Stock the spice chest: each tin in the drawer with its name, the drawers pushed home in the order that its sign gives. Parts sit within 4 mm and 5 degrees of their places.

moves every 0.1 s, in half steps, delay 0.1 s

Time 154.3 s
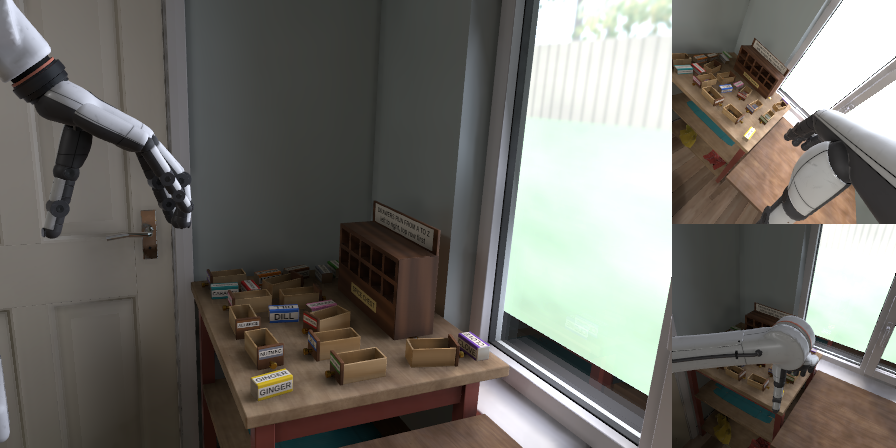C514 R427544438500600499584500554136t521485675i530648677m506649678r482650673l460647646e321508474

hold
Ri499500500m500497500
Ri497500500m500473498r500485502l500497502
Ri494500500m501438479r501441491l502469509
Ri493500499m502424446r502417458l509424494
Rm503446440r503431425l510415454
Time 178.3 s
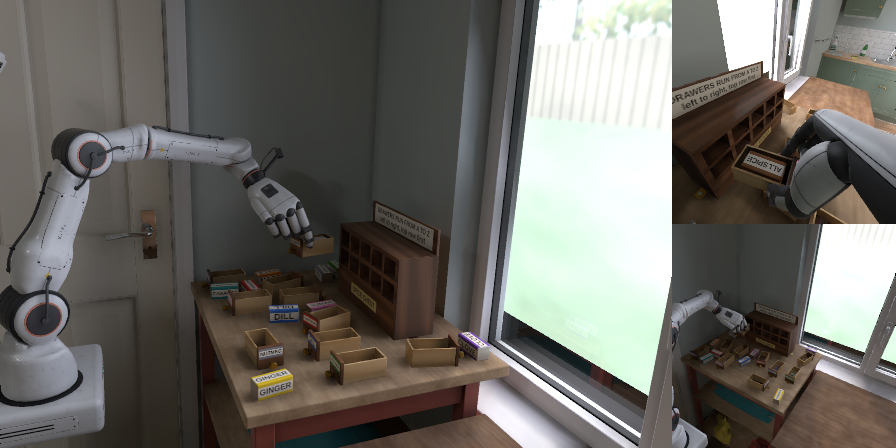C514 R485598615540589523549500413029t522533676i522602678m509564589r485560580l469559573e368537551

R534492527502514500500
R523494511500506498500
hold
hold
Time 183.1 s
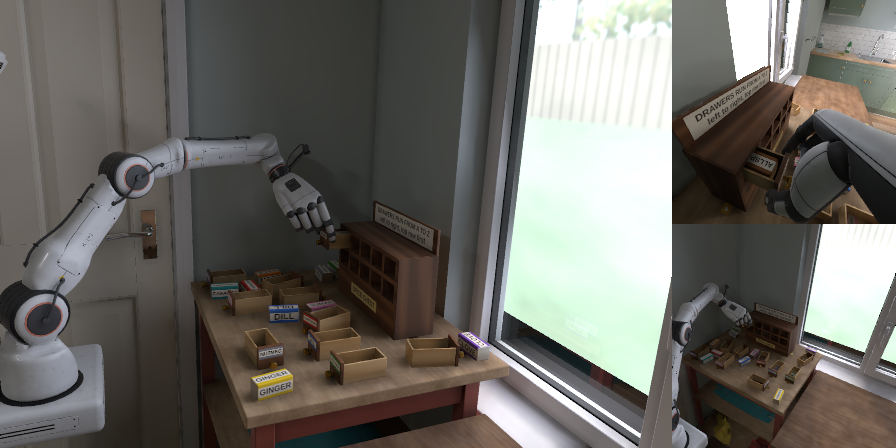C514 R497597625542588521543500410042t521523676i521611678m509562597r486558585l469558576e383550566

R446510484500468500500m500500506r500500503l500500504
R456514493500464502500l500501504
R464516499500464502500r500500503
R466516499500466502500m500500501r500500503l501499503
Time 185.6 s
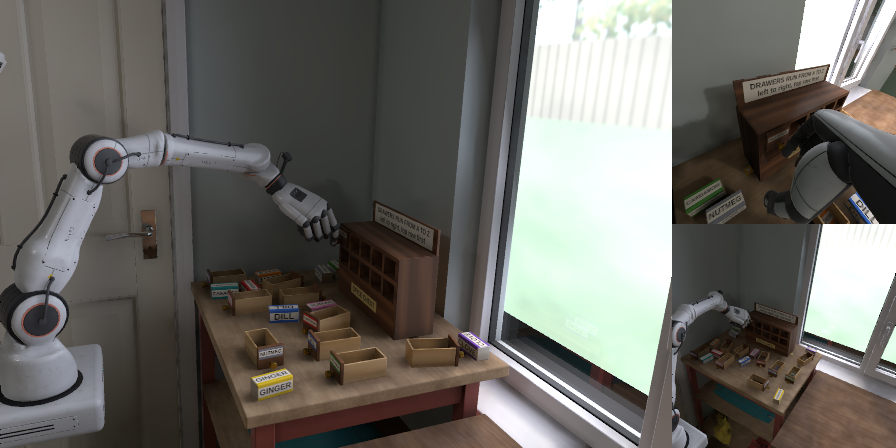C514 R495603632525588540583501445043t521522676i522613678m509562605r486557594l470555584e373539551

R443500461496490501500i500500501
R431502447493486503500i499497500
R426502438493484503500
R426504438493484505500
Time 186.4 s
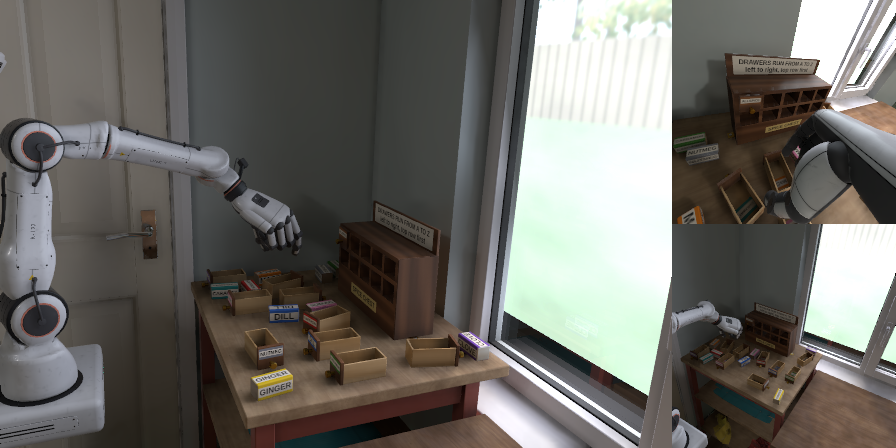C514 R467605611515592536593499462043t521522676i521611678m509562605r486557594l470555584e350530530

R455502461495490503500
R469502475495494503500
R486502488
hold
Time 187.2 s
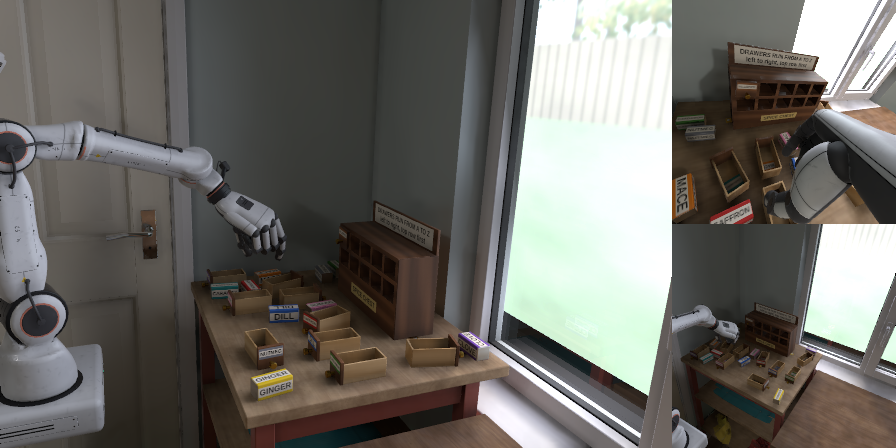C514 R458606603512594533595499469043t521522676i521611678m509562605r486557594l470555584e340530521

B515514500
B521519500
B518516500
hold
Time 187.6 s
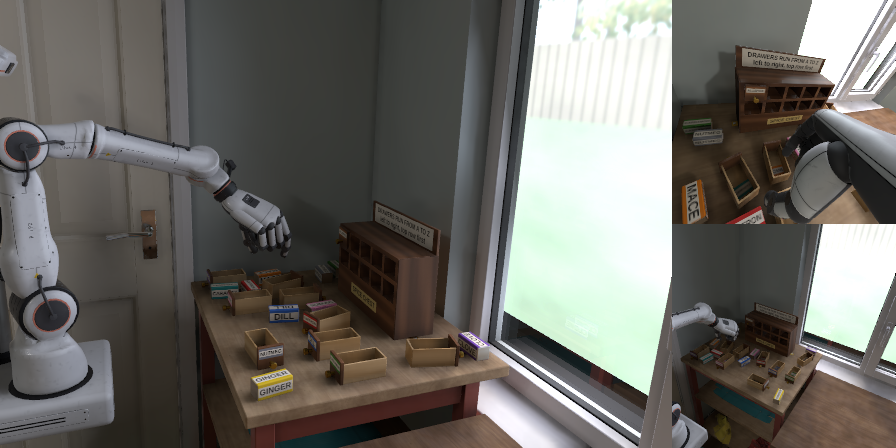C514 R462606611512594533595499469043t521522676i521611678m509562605r486557594l470555584e343530528

hold
hold
hold
hold
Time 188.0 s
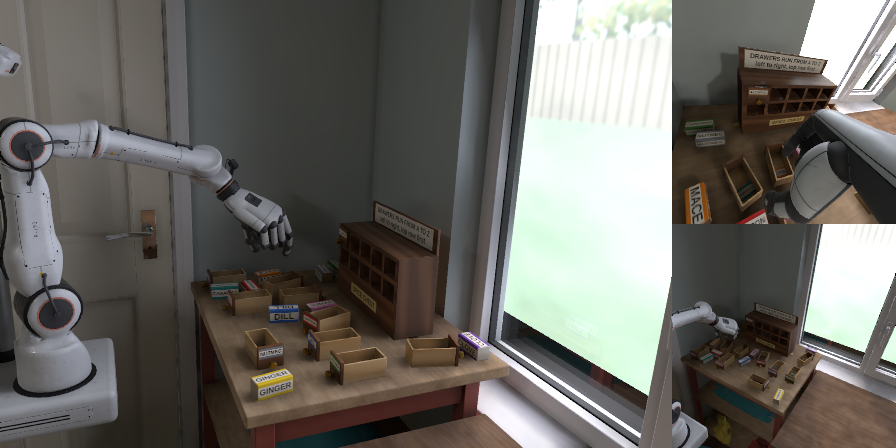C514 R462606612512594533595499469043t521522676i521611678m509562605r486557594l470555584e344530530

hold
hold
R494502499500486500500t500504500i500496500
R490504502500474500500t500509500i500491500
R490504502500468500500t500502500i500498500
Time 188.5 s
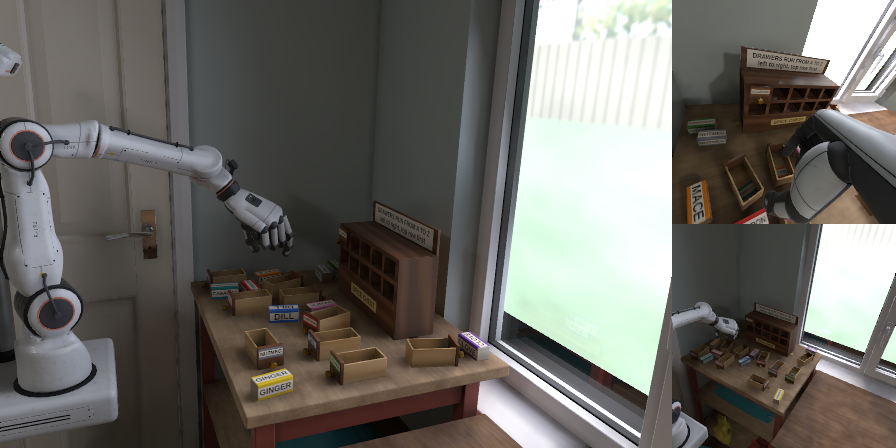C514 R462606612510594533596499473041t521523676i521610678m509562605r486557594l470555584e344530530

R490506502500464500500t501511499i501490499m500500498r500501497l500501498
R487506504500462500500t500503500i500496500m500500501r500501500l501500500
R487504504500462500500t500503500i500496500m500500501r500500501l500500501
R488504502500464500500
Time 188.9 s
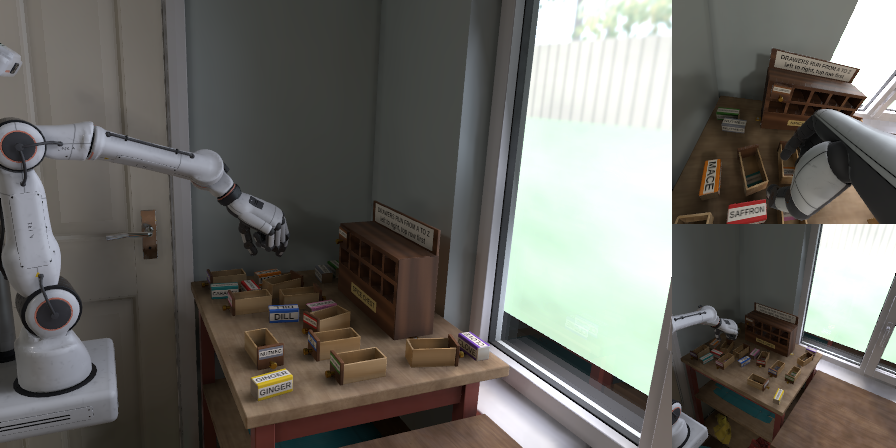C514 R459608614501594534600499499027t522533676i522600678m509561604r486558592l470556583e342530529

R487504504500464500500t501510499i501489498m500500498r500500498l500500498
R487506506500462500500t500500501i499498500m500501500r499500500l501500500
R487506504500462500500t500502500i500497500r499500500
R487506504500464500500t500497501i499504501r500500501
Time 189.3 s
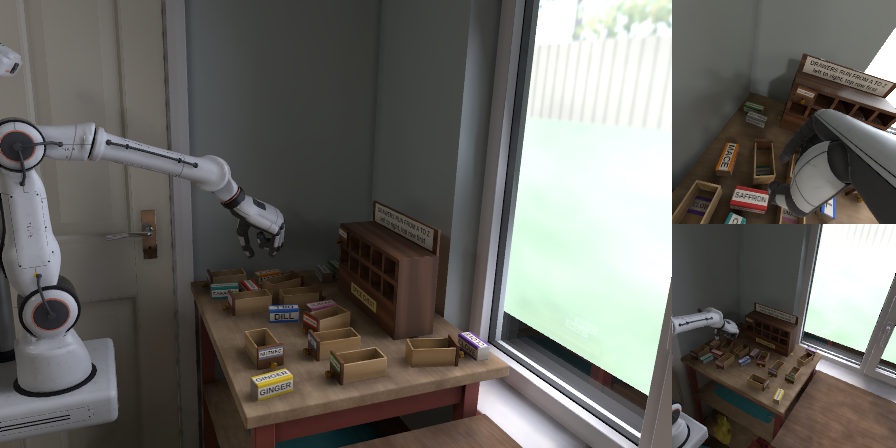C514 R455610615491595531595499530022t522536676i522596678m509562604r486557593l470555584e343530530

R487506506500464500500t500499500m500500501
R487506506500462500500
R487504506500462500500
R485506506500464502500
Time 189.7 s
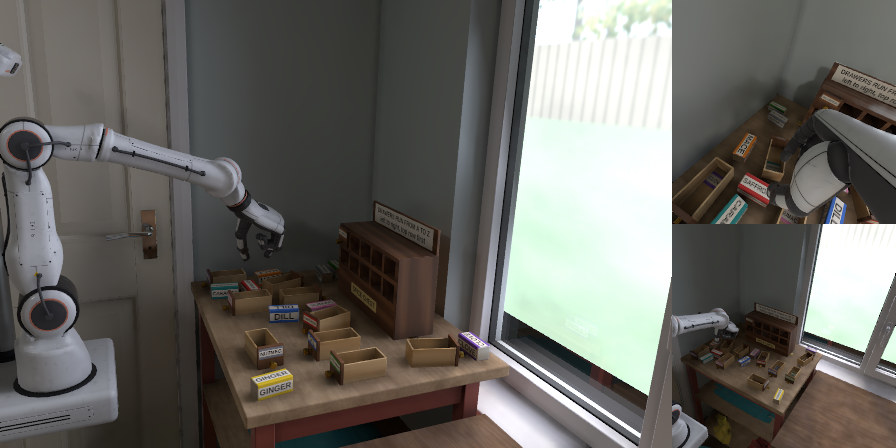C514 R452611616484595526583499556025t521534677i522599678m509562605r486557594l470555585e348530533

R485506506502464502500
R487506506502462500500
R487506506500462500500
R485506508500464500500
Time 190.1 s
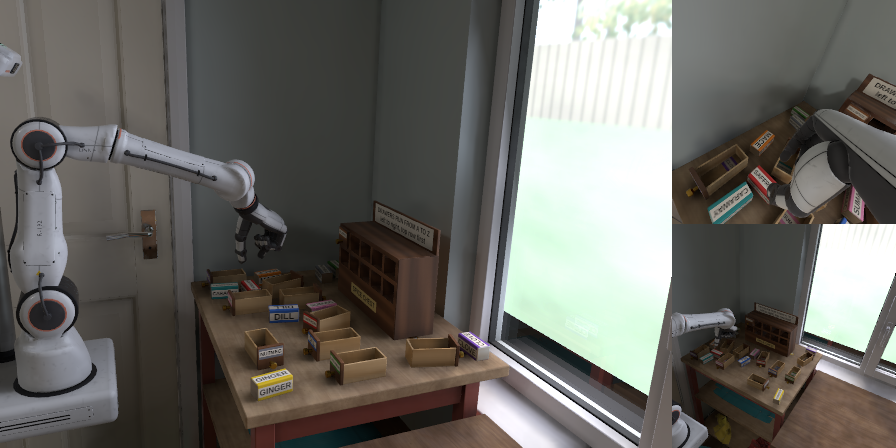C514 R449613617477595520564499577025t521534677i522599678m509562606r486557594l470555585e354530536

R485506506500464500500
R485506506500462500500
R485506506500462502500
R485506508500464502500
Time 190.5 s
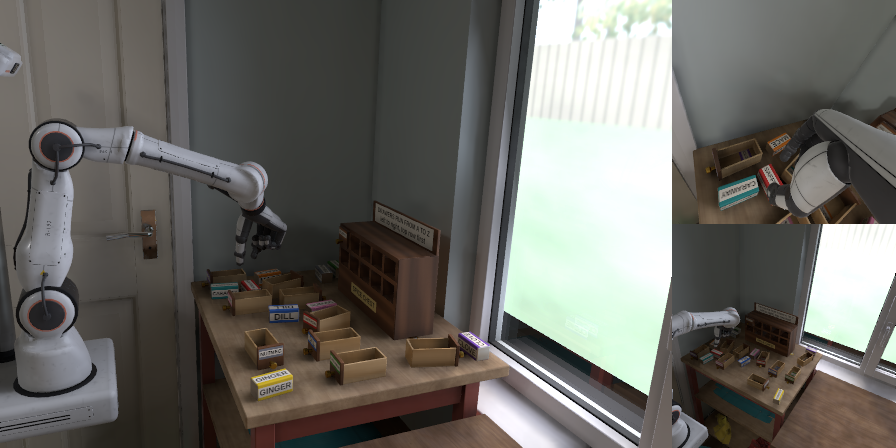C514 R445615619474596512540500592025t521534677i522599678m509562606r486557594l470555585e362531539

R485506508500464500500
R483508506500464500500
R483508506500464500500
R485510508500464500500
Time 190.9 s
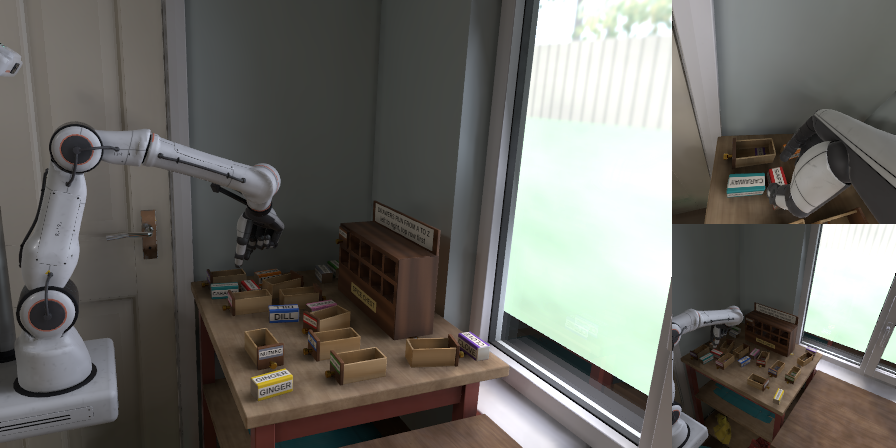C514 R442617620472596503513500599025t521534677i522599678m509562606r486557594l470555585e369533543

R485514508500464500500
R485520506500464502500
R485526506500466502500
R489530504500474500500
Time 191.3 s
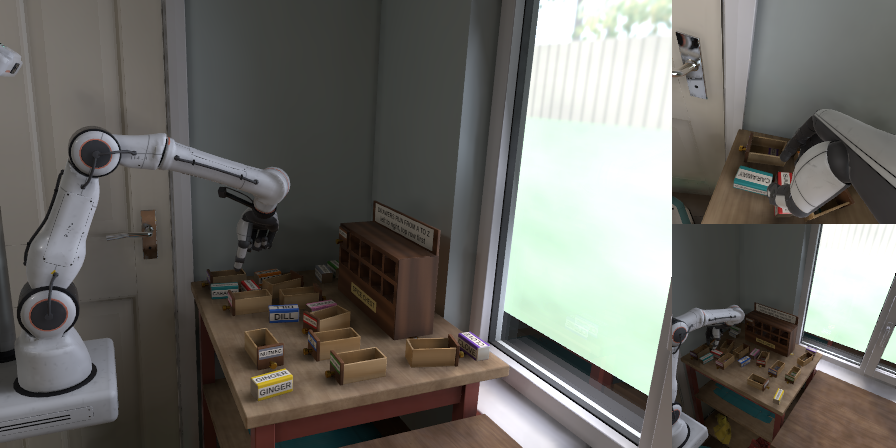C514 R439621621473596496485500599025t521534677i522599678m509562606r486557594l470555585e377536548

R494530501500484500500
R496520497
R498506498500498500500
R498498498
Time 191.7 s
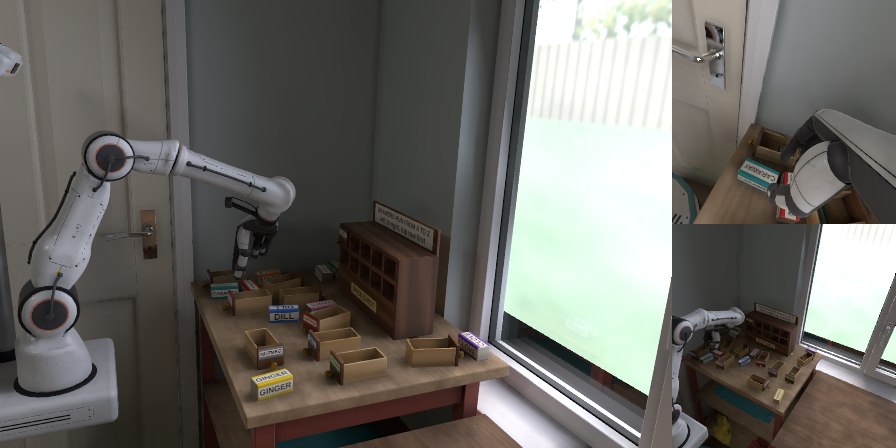C514 R437626622473596492474500597025t521534677i522599678m509562606r486557594l470555585e380537550

hold
R498502498
R498514498
R498528498500502500500
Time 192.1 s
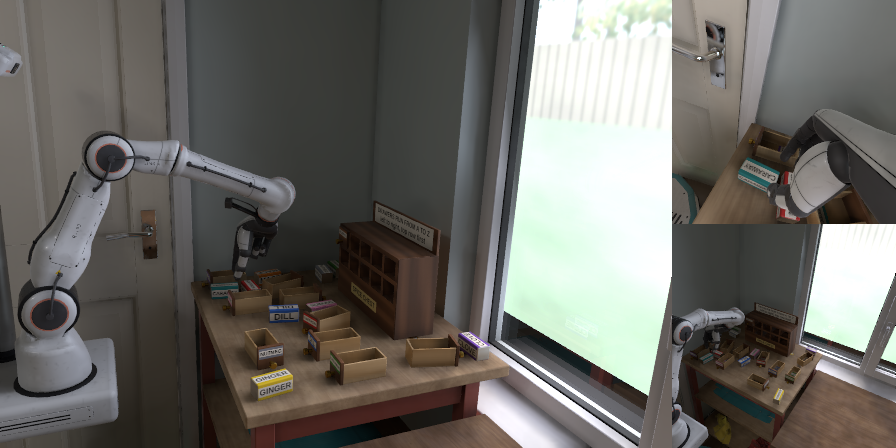C514 R437626622474596492474501597025t521534677i522599678m509562606r486557594l470555585e380537550

R496530497
R498526498
R498524498
R498522498
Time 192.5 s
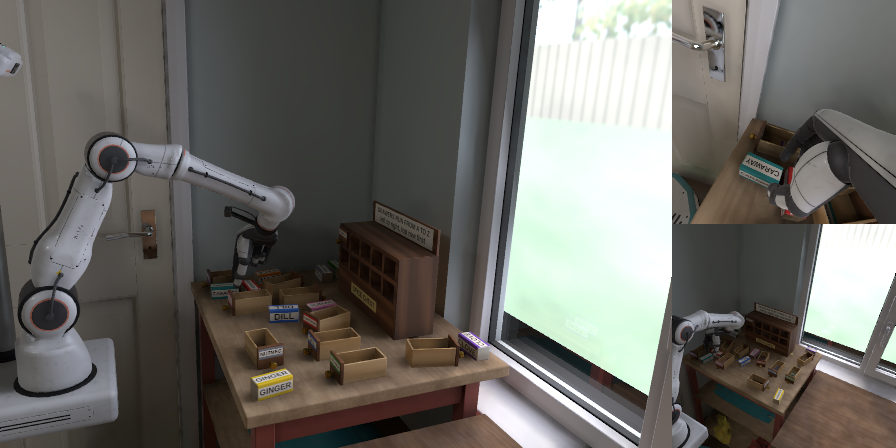C514 R437633622473596492475501597025t521534677i522599678m509562606r486557594l470555585e381538551

R498512498
hold
hold
Rt500503500i500497500
Rt500505500i500495500
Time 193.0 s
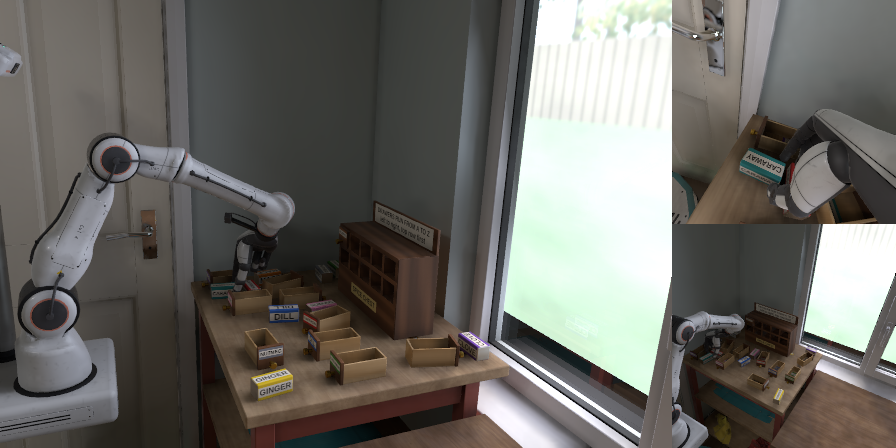C514 R437636622474596492475501597025t521534677i522599678m509562606r486557594l470555585e382538551

Rt500505500
Rt500504500i500495500
Rt500504500i500495500
Rt500501499i500498499
Rt500507498i500493498m500500497r500500498l500500498
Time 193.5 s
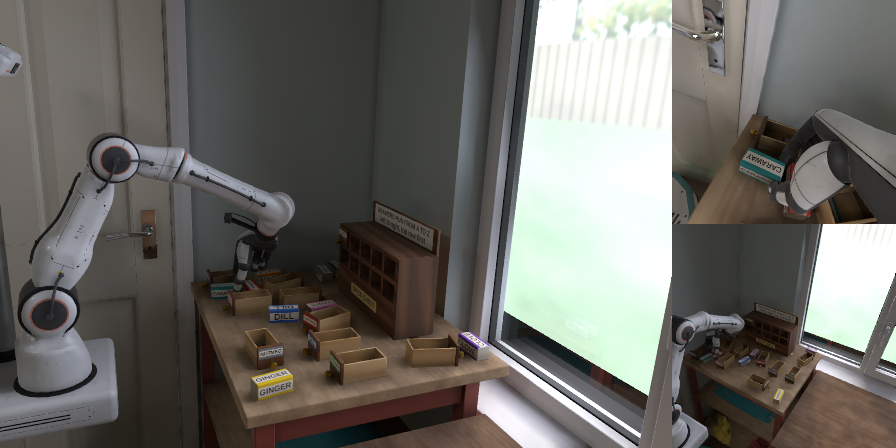C514 R437636622474596492475501597017t522539677i522594679m509562606r486557594l470555585e382538551

Rt501513497i502488497m500499495r500500496l501500496
R498494498t501515496i502486496r500500496
R496472497i502486496m500500495r500500496l501501496
R493448495502498498500t501514497m500500495r500500496l501501496
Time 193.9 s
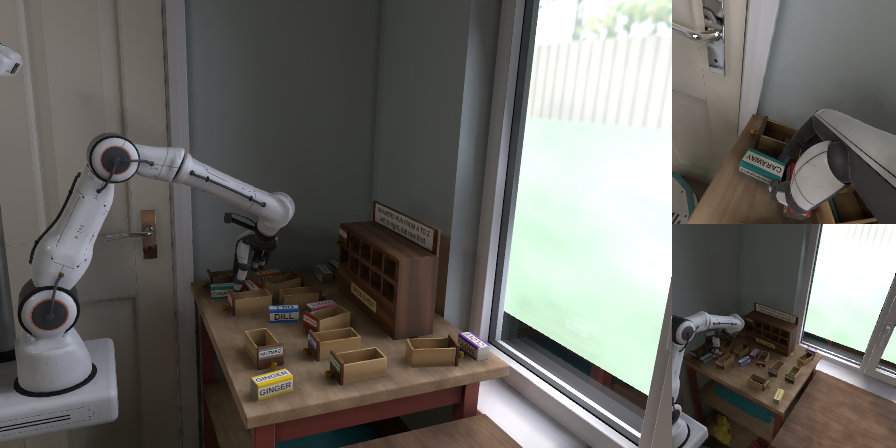C514 R437636622474596492475501597015t522540676i522592678m509561601r486557590l470556581e382538551

R487432492503492494500r500501496
R491428491501488492500m500500496r500501496l500501497
R520436501501484490500m500500496r500501496l500501497
R554446514504480488500
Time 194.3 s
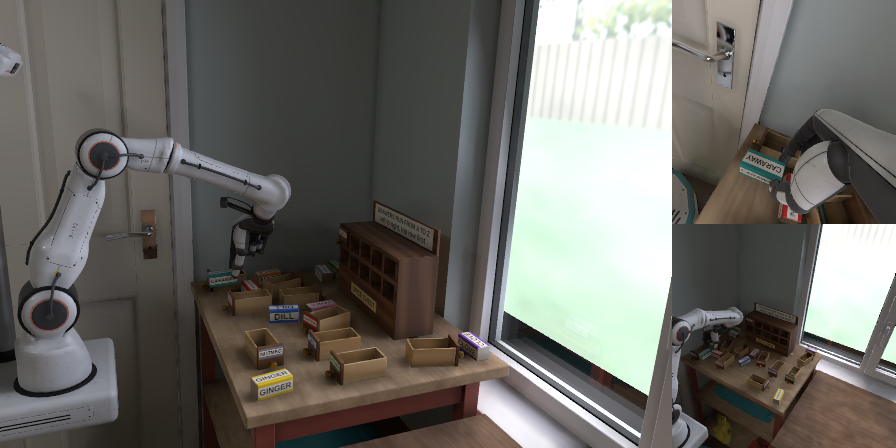C514 R436623621478597493470500595015t521540676i522592678m509562596r486558585l470557577e376536548

R577458526506478489500m500501496r499501496l500501497
R586468531506478489500
R590474532506478487500
R592480532506476485500m500502498r500502499l500501499
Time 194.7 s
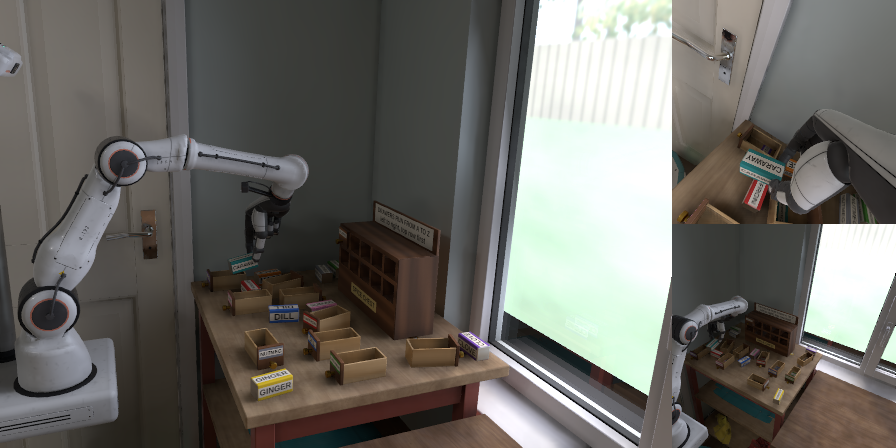C514 R451613626488599494455500590016t521540676i522592678m509563591r486558581l469558573e387542554

R585492529508478487500
R573502525508480487500
R547516513507484491500r499502499
R521526505505490493500
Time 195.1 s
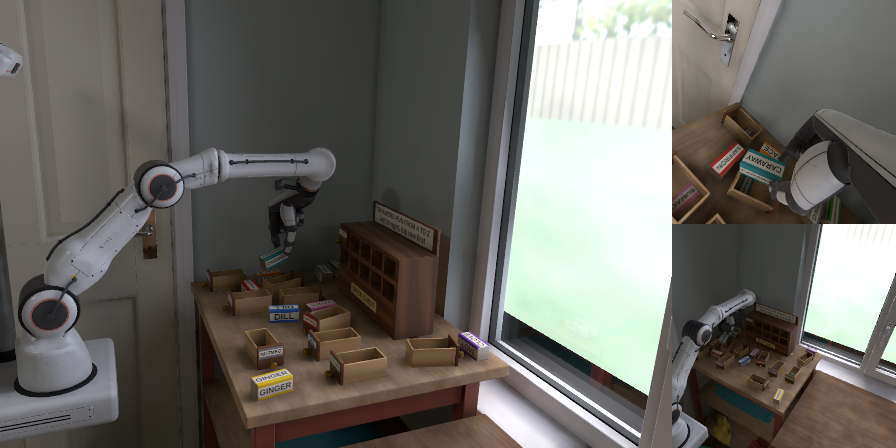C514 R470611633498600498441501581017t521540676i522592678m509564589r486560580l469559572e404556563

R508520501503494494500
hold
hold
hold
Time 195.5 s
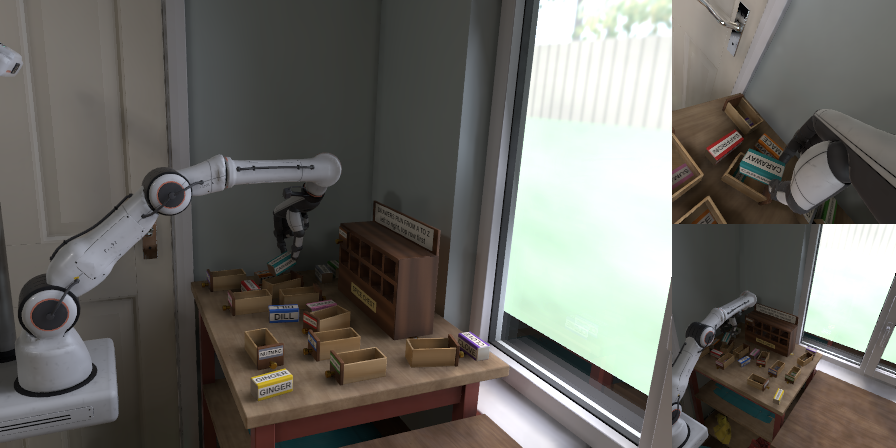C514 R474615634502600500437501577017t521540676i522592678m509565589r485561579l469559572e406559564

R500518498500502500500
R501538496500504502500
R501548496
R500546498
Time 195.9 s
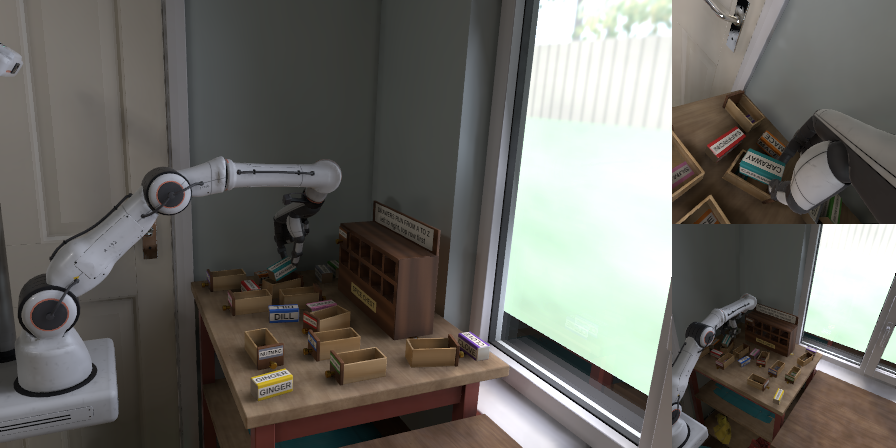C514 R474622634500600500438500579017t521540676i522592678m509565589r485561579l469559572e406559563

R498536498
R498526498
R497516495
R495512495
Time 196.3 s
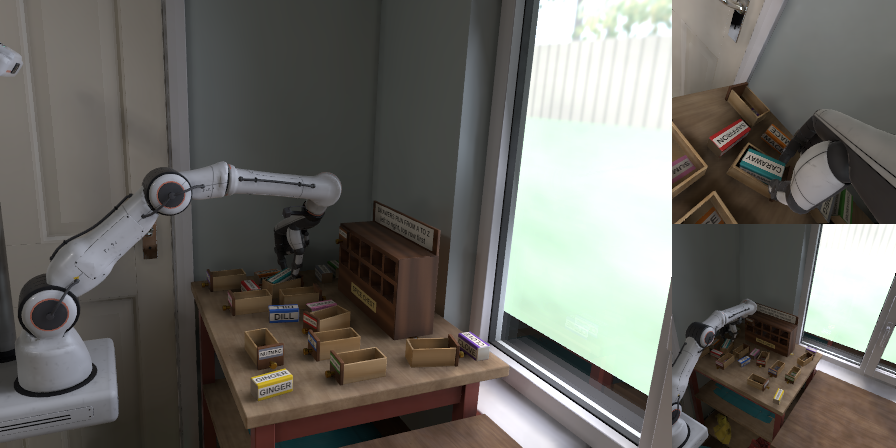C514 R474629634501600500438500579017t521540676i522592678m509565589r485561579l469559572e406559564

hold
hold
hold
R498498498
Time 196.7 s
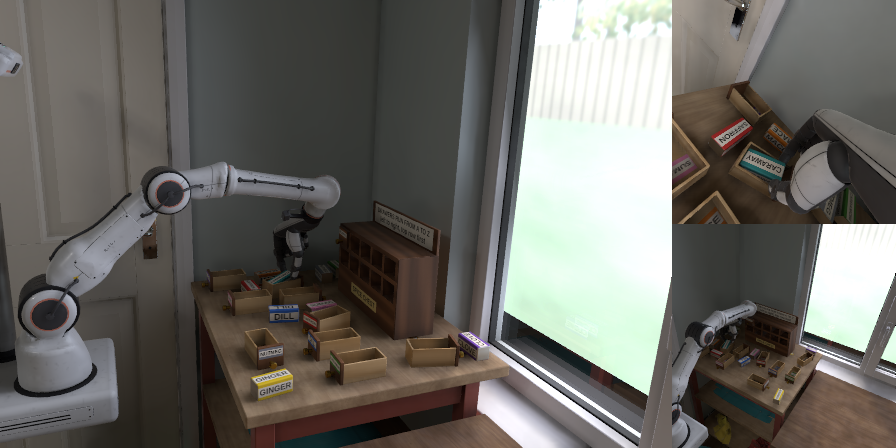C514 R473630633501600500438500579017t521540676i522592678m509565589r485561579l469559572e406558563

Rt501511497i501490497
Rt500504499i500496499
R498496498t500499500i500501500
Rt500498500
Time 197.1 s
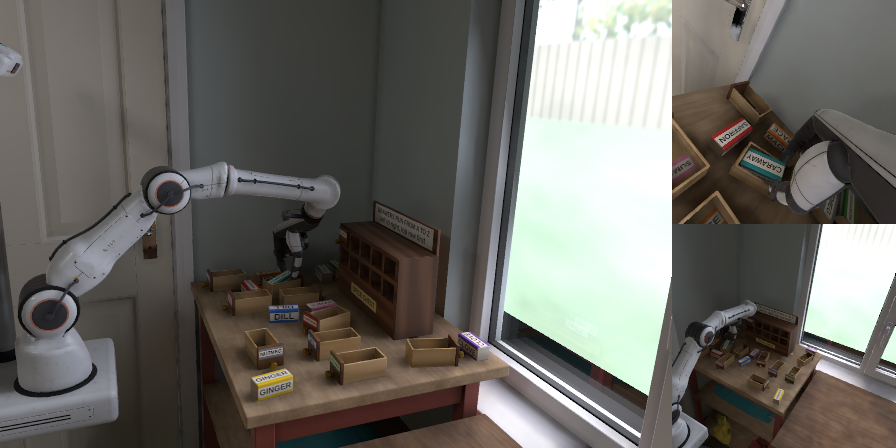C514 R473630633501600500438500579018t521540676i521593678m509565589r485561579l469559572e406558563

Rt500498500i500502500
Rt500498500i500502500
Rt500495500i500506500m500499503r500499502l500499502
Rt500489500i500511500m500499508
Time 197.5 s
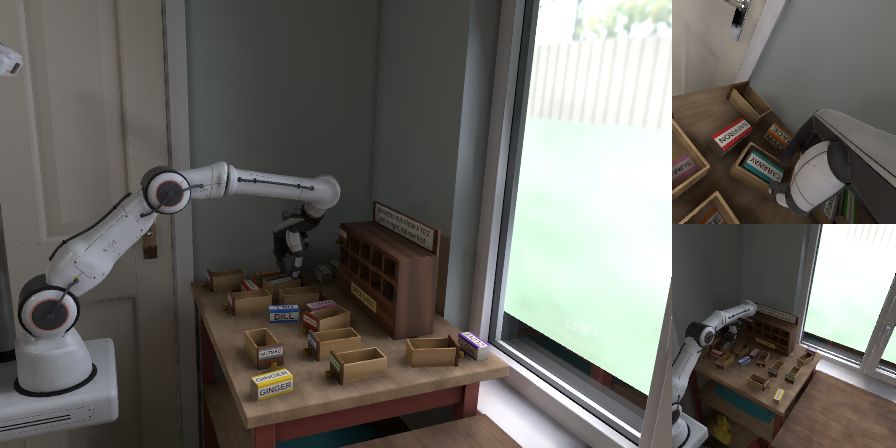C514 R473630633501600500438500579022t521537676i521596678m509564589r485561579l469559572e406558563

R500498500t500489500i500510500m500499508r500497508l501497507
R505498507488498500500t500493500m499500509r500498505l501499504
R508500513478496499500i500503500m499499507r501496506l501498507
R506510513478496499500i500501500m500499507r501497505l501499506
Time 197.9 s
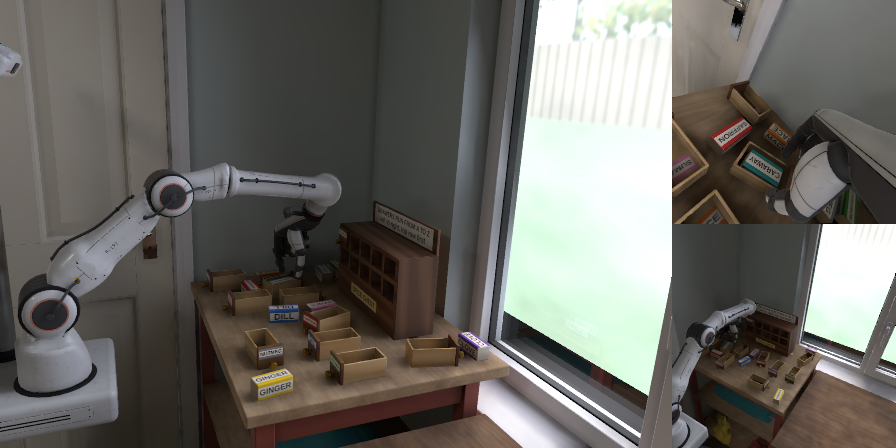C514 R474629634501600494437505578037t521526676i521606678m509563600r486558586l469557578e407560565

R505520507486498500500m500500503
R502526502494500499500m500500502r500500503
R498526500l501500501
R498514498r499501502
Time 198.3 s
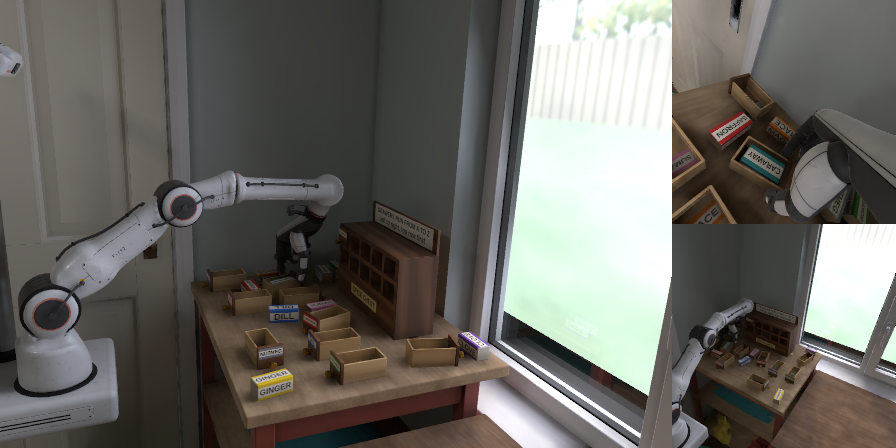C514 R475634636501599485437512576038t521525676i521607678m509562604r486555592l470556584e410567570

Rm500500501
Rr500501502
Rr500501501
Rt500503500i500498500
Rt500505500i500496500
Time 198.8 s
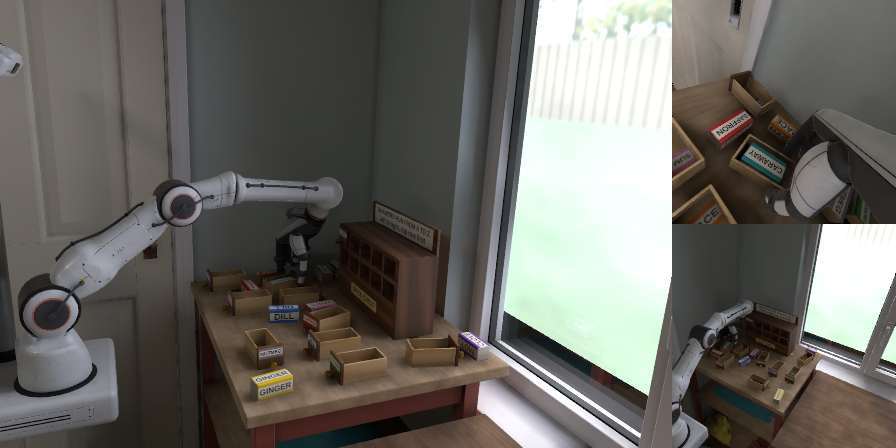C514 R475636636502599485437512576037t521526676i521607678m509562605r486557594l470556584e410567570

Rt500505500i500496500
R498500498t500505500i500496500
Rt500504500i500496500
R498498498t500504499i500495499m500500499
Rt501514497i501485497m500500496r500501497l500500497
